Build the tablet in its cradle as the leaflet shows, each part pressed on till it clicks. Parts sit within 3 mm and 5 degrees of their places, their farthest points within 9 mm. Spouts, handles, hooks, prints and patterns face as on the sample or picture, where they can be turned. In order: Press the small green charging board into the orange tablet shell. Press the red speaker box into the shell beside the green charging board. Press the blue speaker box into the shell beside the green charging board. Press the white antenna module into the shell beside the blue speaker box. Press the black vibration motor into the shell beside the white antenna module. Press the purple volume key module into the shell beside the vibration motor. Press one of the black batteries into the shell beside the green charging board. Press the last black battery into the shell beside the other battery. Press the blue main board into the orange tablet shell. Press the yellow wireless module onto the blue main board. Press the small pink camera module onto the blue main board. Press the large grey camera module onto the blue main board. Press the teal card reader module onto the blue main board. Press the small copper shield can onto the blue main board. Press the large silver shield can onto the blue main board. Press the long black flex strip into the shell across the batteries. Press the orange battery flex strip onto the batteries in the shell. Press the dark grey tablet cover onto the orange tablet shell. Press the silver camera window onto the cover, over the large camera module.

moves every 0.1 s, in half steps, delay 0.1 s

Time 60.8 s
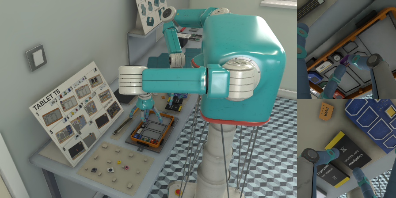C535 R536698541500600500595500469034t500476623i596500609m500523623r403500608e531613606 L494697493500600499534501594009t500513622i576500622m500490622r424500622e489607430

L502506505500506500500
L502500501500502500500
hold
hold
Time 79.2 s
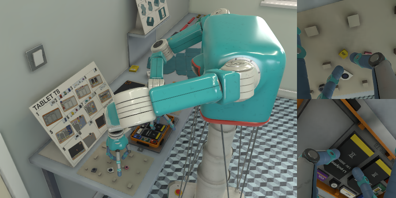C535 R509703486500600500459500409032t500477623i590500613m500522622r417500618e518640557 L468700433500600500599500513018t500516623i590500614m500484623r404500609e492600383

R508470512500508500500t500498500i502500499r496500498
R518460534500520500500t500498500i504500498m500502500r491500494e500486539
R530460561500534500500i504500497m500502501r489500492e508490565
R542474584500544500500i503500497r492500493
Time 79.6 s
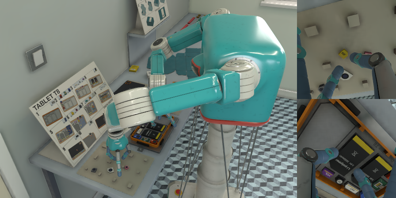C535 R511698490500600500452500412038t500474623i592500612m500526622r414500617e517638562 L468700433500600500599500513018t500516623i590500614m500484623r404500609e492600383

R549490596500552500500i503500498r493500495
R548496598500556500500
R549498601500556500500
R549500601500556500500
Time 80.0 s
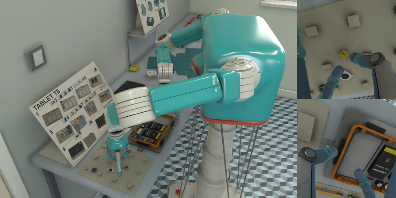C535 R520694510499600500423499436041t500473623i596500609m500527623r405500610e525640582 L468700433500600500599500513018t500516623i590500614m500484623r404500609e492600383

R550498603500556500500r499500499
R551498601501554498500
R549500601501556498500
R549500601500556500500
